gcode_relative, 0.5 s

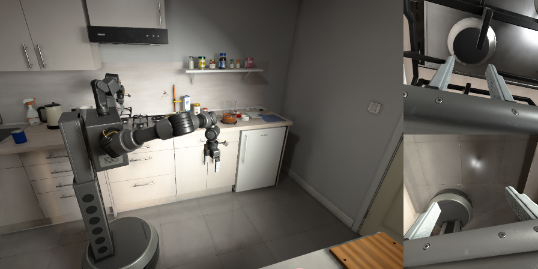R 565 -385 997, 0 0 -100, 0 -100 0, 110. L 230 844 1057, 0 1 -100, -20 -98 -1, 53. Base. Camera 55 -1224 1618, 43 81 -40, 89 -46 1

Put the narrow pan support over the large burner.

T2 G91 G1 X0.2 Y0.3 Z-3.5 A0.3 B0.0 C0.0 S76.2
